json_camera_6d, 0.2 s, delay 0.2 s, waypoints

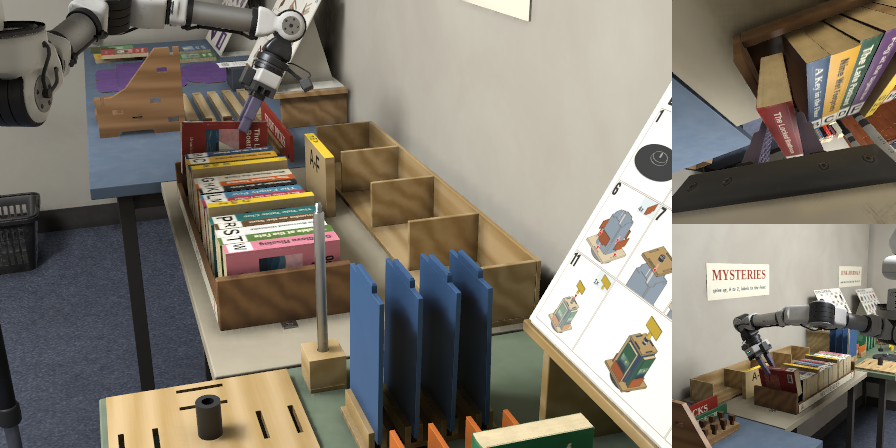R -192 -205 1840, -43 90 6, 25 19 -95, 34. Base. Camera 630, -2 -93 -37
{"arm": {"position": [-0.192, -0.205, 1.840], "rotation": [0.868, 0.392, 0.304, 0.249, 0.186, -0.950], "gripper": 0.034}, "base": [0.000, 0.000, 0.000]}

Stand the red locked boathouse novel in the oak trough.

{"arm": {"position": [-0.191, -0.177, 1.841], "rotation": [0.873, 0.384, 0.302, 0.244, 0.193, -0.950], "gripper": 0.023}, "base": [0.000, 0.001, 0.001]}
